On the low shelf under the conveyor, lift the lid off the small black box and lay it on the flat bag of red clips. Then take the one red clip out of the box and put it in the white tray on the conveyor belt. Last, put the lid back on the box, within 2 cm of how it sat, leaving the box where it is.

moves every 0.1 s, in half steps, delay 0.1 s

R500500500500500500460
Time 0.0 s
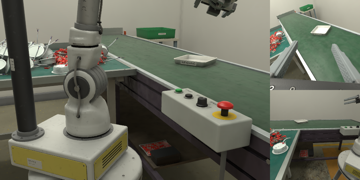C517 R557506480508523597593533485080e473466440

R494508511497498501460
R489522528495494503460
R478538550492490504460
R471552566488486505500
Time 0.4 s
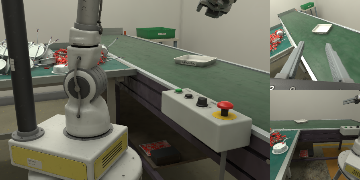C517 R556509484505525597593533486043e473465440

R460564582484484505500
R450576593479482506500
R440582598477480505500
R434582597476480503500
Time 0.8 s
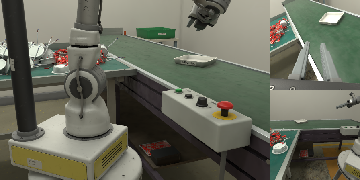C517 R547522501493536593593536493024e473465442

R428584595475480498500
R424582589476480497500
R418582587477480495500
R417580583475482492500
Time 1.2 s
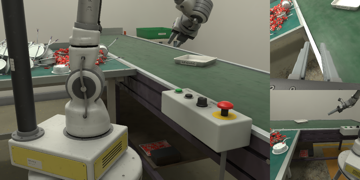C517 R532539520480551584594535501024e473465445

R415580578476482490500
R412582573476482488500
R411586570477484486500
R412588567478486483500
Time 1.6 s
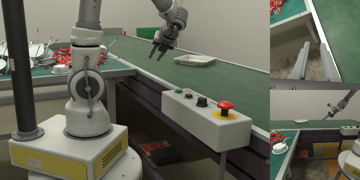C517 R514556536474566571595529508024e474466448

R416596561479488481500
R423602558481490479500
R435610553482496478500e557520554
R446618552483498476500e566530571
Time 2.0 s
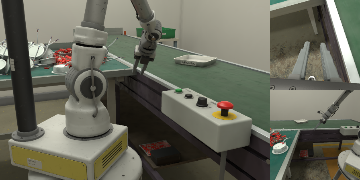C517 R498576548479578559598517513024e479467455

R463624551485502474500e567542593
R477628552488504473500
R491632548488506471500
R501636542487506469500
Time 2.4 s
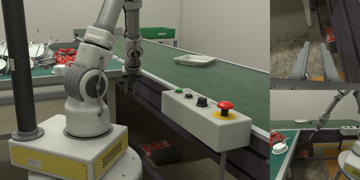C517 R490601559494586550599501511024e492475473

R514638536486506466500e511590631
R522640530485506462500e499602630
R531640520485508455500e479612627
R535638515485506449500e455622624
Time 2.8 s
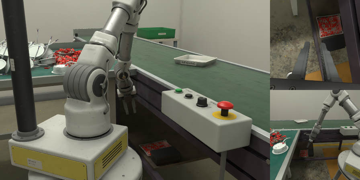C517 R493629566517590541597478509024e494493500

R540638506485506443500e435638618
R546634500485506434500e418658608
R549626492489504429500e404676591
R548618488492500424500
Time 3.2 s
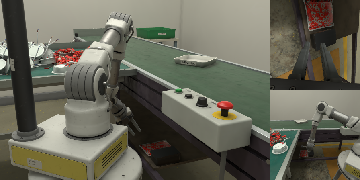C517 R500656567553579531581442509024e483520523

R543596484497496430500
R535576484499492437500
R528552486501490450500
R518536489503492463500
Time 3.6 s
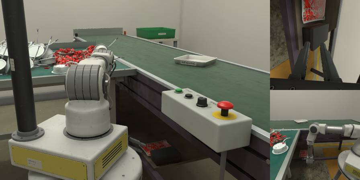C517 R507675564582548532546412514024e464556533

R513522493503494478500
R505510497501498490500
hold
hold
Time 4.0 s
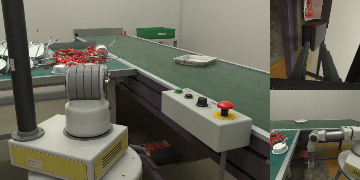C517 R509678563587536535533407514024e458571531

R503500499
hold
hold
R502500501
hold
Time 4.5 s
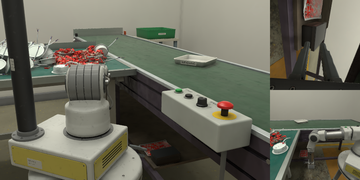C517 R509678563587536535533407514024e458571531

R502500501
hold
hold
R502502501501500498500
R514510502504500493500
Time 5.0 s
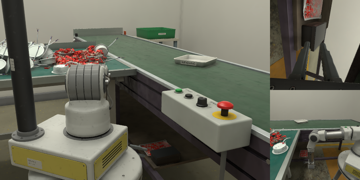C517 R510678563587536535533407514024e458571531

R527520507507500485500
R537522510508498482500
R534522511508498482500
R529514509506498487500
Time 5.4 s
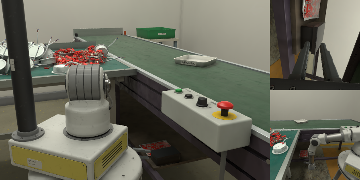C517 R515682564589526537524403510024e458579529

R521510507502500494500
R518502508501500498500
R515502507
R509500505
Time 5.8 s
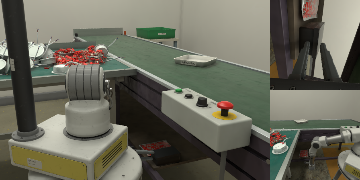C517 R520684566590521537519402508024e460586527

hold
hold
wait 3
R498500499
R497500501
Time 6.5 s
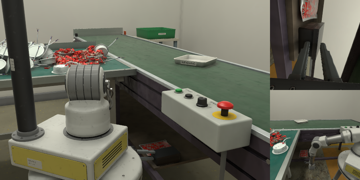C517 R520684566590521537519402508024e460586527

hold
hold
hold
R500502500500500500497
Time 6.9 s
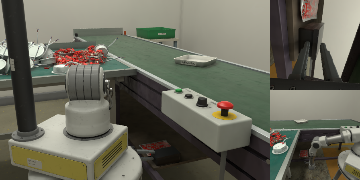C517 R520684566590521537519402508024e460586527

hold
R501500498500500500497
hold
R500500500500500500497
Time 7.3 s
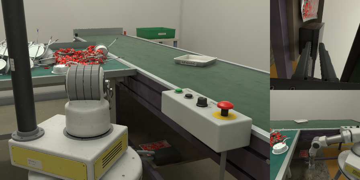C517 R520684566590521537519402508018e460587527

hold
R500500500500500500497
hold
R500500500500500500497
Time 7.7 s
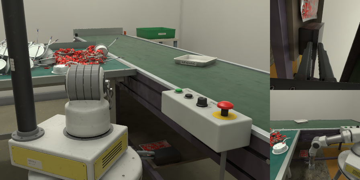C517 R520684566590521537519402508012e460586527

hold
R500498500
R500494500501500498497
R500488500502500494500
R500482500502500492500
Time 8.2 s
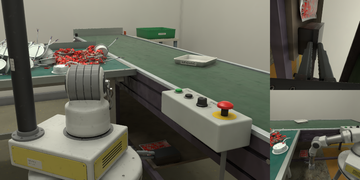C517 R520683566591520537518402508011e460586527

R500478500505500491500
R500476500506500489500
R500474500504500487500
R500472500504500487500
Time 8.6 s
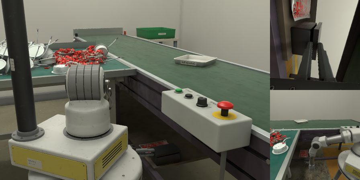C517 R520679566592513538512401505011e459586527

R500478500505500491500
R500490500
R500496500501500498500
hold
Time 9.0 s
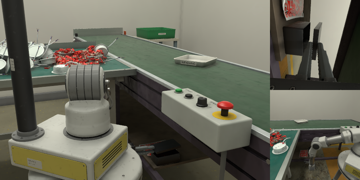C517 R520675566592507538507400502011e457587527

hold
R491502520500498500500
R480502544501494498500
R469504566501490496500
R463506578501488496500
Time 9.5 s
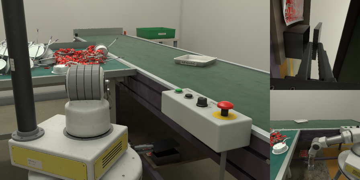C517 R518675570592506540506400502011e457588527

R460510588501486498500
R458518585499486502500
R469536559495490509500
R481548534491494516500
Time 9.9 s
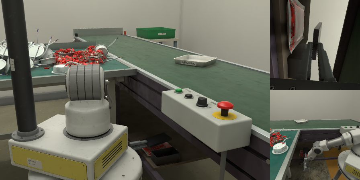C517 R511677587588505547504400503011e455596523

R494548513490496518500
R499534504493498515500
R500526500494498511500
R500520500495498509500
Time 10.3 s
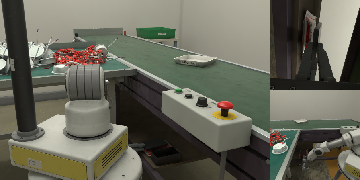C517 R508686591586517549514401508011e456599521

R500512500
hold
hold
hold
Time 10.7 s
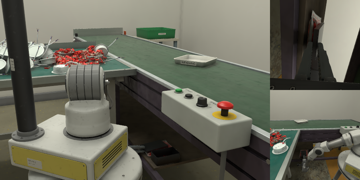C517 R508688591584521549518402510011e457599521

hold
hold
hold
hold
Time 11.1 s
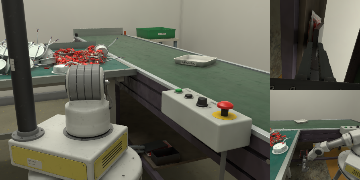C517 R508688591584521549518402510011e457599521

hold
hold
hold
hold
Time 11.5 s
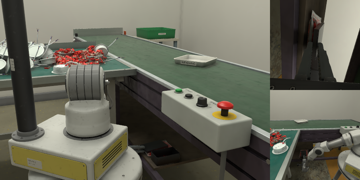C517 R508688591584521549518402510011e457599521

R500500500500500500511
hold
hold
hold
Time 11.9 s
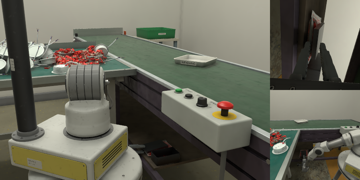C517 R508688591584521549518402510022e457599521

R497500497
R486498491
R477494486501502503500
R476490482505506506500
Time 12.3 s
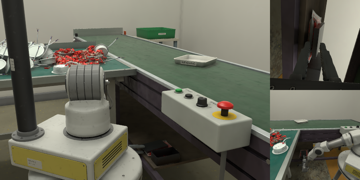C517 R507688590584521549518402510022e456598522

R486488479512510510500
R498486474523516520500
R510482469535524530500
R519478466542532539500e519434527
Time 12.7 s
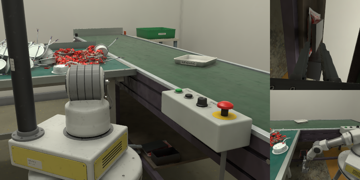C517 R504686586586524546526403501022e455592525

R522478463547536542500e530430526
R523476461551538545500e538422525
R525478462551538545500
R534480467553538546500
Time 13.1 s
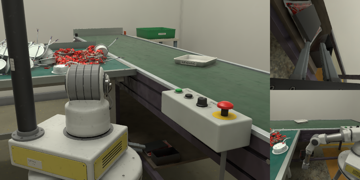C517 R508682579587536535548420463022e460578530

R541488469553538546500
R547490471553538546500
R546492473551536545500
R543492478546534542500
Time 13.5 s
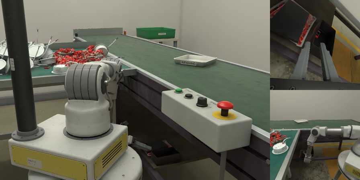C517 R516678572581551529553458427022e473564532

R538492480541530536500
R530494484531524529500
R521496488521516519500
R510498495512508510500
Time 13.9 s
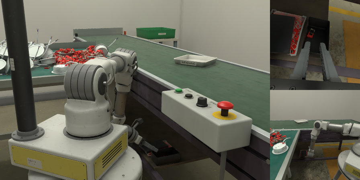C517 R523677568572563530543494410022e488555529

hold
hold
R516514509500500500497
R533528521
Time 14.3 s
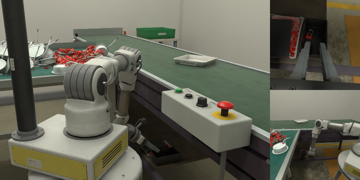C517 R525677568570564530539500408022e491553528

R548542528
R552546533500500500500
R550542528500502500497
R539532523
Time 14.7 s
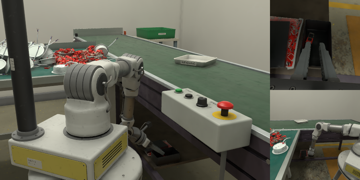C517 R533684573570564530539500408019e493562527

R522524515500500500497
R514518509
R507516504500498500497
R508512502
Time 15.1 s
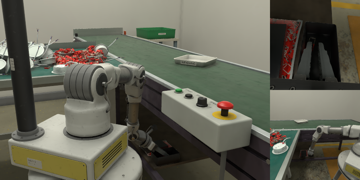C517 R539690576571564529538500408014e495569526

R504508501500500500497
hold
R498504499500500500497
hold
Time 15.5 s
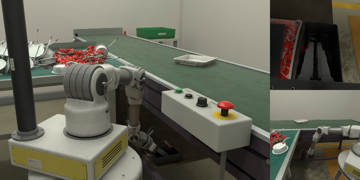C517 R540691577571564529538500408005e495571525

hold
R501502492
R502502486
R506502481
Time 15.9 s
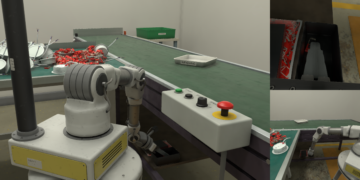C517 R540691576571564530539500408000e495571525

R508500482
R509500480
R508500482
R507502485
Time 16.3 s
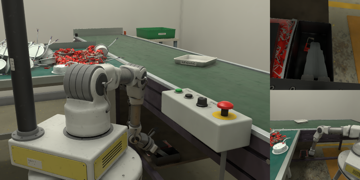C517 R541691573571564530539500408000e497570525

R505500491
R502496494
R499490497
R485488500500506500500
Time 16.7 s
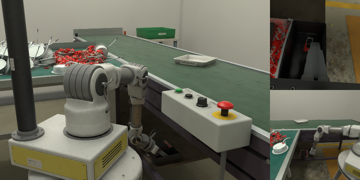C517 R542691570571564530539500408000e498569525

R470490501499512502500
R457498503499514502500
R456502505500512500500
R470504501498508499500
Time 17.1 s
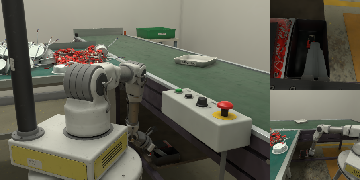C517 R537689571572565525533500406000e495567526

hold
hold
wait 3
R501500503
hold
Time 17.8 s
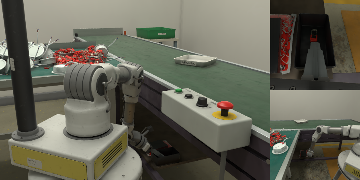C517 R533689571573565522529499404000e493568527

hold
hold
R510498503501498498528
R520498509503496499500
R528498511502494501500
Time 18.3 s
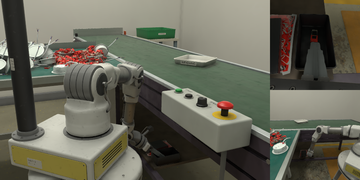C517 R534689571573565522530499405002e493569526

R528500511500494500500
R522504509500496500500
R515514507
R509514505
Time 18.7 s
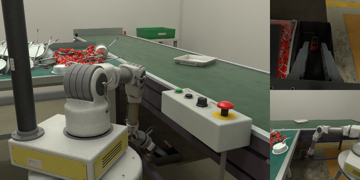C517 R539689573572564525533500406028e495569525

R504514501
hold
hold
hold
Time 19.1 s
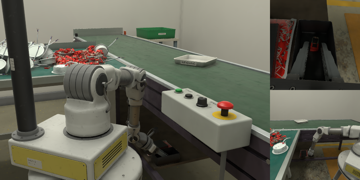C517 R540692574572564525533500406028e496572525

hold
R500500500500500500497
hold
R500500500500500500497
hold
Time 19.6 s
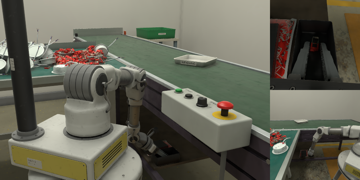C517 R540692574572564526533500406022e496572525

R500500500500500500497
hold
R500500500500500500497
hold
R500498500500500500497
R496488499
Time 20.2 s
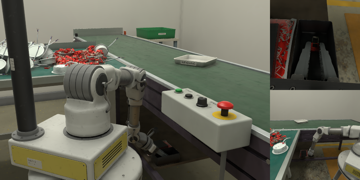C517 R540692574572564526533500406019e496572525

R490476497501500498497
R480468491
R468464488500500500500
R457452482e481440513
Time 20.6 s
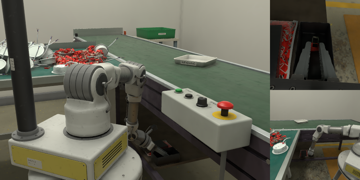C517 R537687573573564526533500406018e495568526

R448446479e477438514
R448446479
R457456482
R474472490
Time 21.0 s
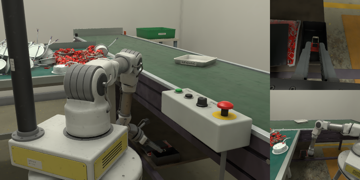C517 R528677569572564526534501406018e492556528

R489490494
hold
R500500500
hold
hold
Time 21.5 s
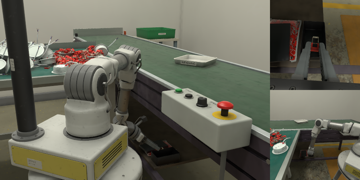C517 R525674568572564526533500406018e491552528

R481488500497490503500
R460472500492480504500
R439452502489470507500
R429440500488466511500
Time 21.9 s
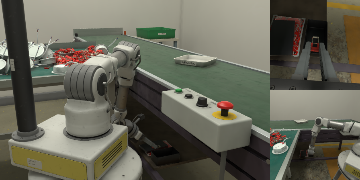C517 R520671568569566530542498409018e490548528

R422418501488460513500
R420400500487456515500
R429382499491456516500
R440374498492460518500
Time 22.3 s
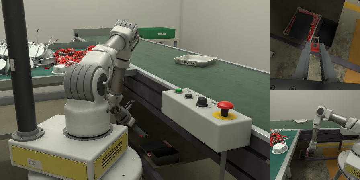C517 R504653568552575542566496425018e488527525

R454370498495464517500
R463364499497468516500
R471364497500472513500
R475360498503472511500e472386390
